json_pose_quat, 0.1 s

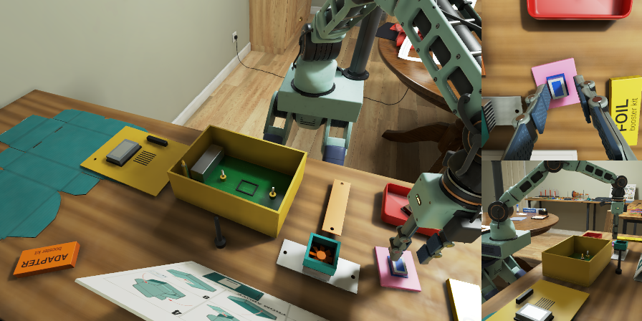R 585 261 60, -1 0 -100, -18 98 0, 38. Base. Camera 905 56 545, -66 -25 -71, -32 95 -4
{"arm": {"position": [0.585, 0.261, 0.060], "rotation": [0.003, 0.091, -0.996, -0.001], "gripper": 0.038}, "base": [0.000, 0.000, 0.000]}

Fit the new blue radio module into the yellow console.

{"arm": {"position": [0.593, 0.260, 0.055], "rotation": [-0.002, 0.076, -0.997, 0.000]}}
